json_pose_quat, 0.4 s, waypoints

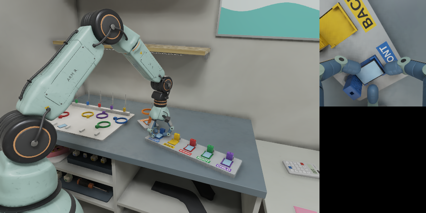R 433 -217 25, -6 0 -100, -17 98 1, 39, tips 0 -28 133, 23 14 132, -24 14 133. Base. Camera -365 -470 487, 89 28 -35, 31 -95 4
{"arm": {"position": [0.433, -0.217, 0.025], "rotation": [0.032, 0.087, -0.996, -0.003], "gripper": 0.039, "thumb": [0.000, -0.028, 0.133], "index": [0.023, 0.014, 0.132], "middle": [-0.024, 0.014, 0.133]}, "base": [0.000, 0.000, 0.000]}

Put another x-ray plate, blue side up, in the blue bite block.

{"arm": {"position": [0.440, -0.220, 0.026], "rotation": [0.023, 0.087, -0.996, -0.007], "gripper": 0.011, "thumb": [0.000, -0.012, 0.133], "index": [0.013, 0.007, 0.133], "middle": [-0.012, 0.007, 0.133]}}
